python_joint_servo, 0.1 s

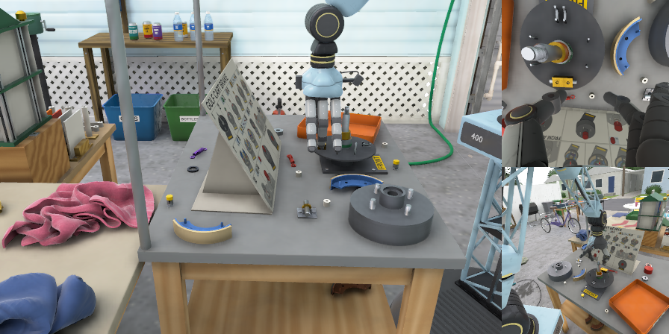R joints 37 19 13 119 -6 43 -84, 544 -229 117, -2 2 -100, 43 90 1, 67, tips 0 -46 176, 30 121 160, 0 44 178, -30 123 159. Torso joints 449. Base. Camera 1135 708 555, -35 -83 -44, -92 39 -1
arm.servo_j([0.639, 0.337, 0.225, 2.079, -0.098, 0.759, -1.474])
arm.gripper.move(0.067)
arm.move_thumb(0.000, -0.046, 0.176)
arm.move_index(0.030, 0.121, 0.160)
arm.move_middle(0.000, 0.044, 0.178)
arm.move_ring(-0.030, 0.123, 0.159)
torso.move(0.449)
base.move(0.000, 0.000, 0.000)

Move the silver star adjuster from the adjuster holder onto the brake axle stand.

arm.servo_j([0.549, 0.360, 0.240, 2.046, -0.107, 0.768, -1.365])
arm.move_index(0.030, 0.124, 0.158)
arm.move_ring(-0.030, 0.125, 0.157)
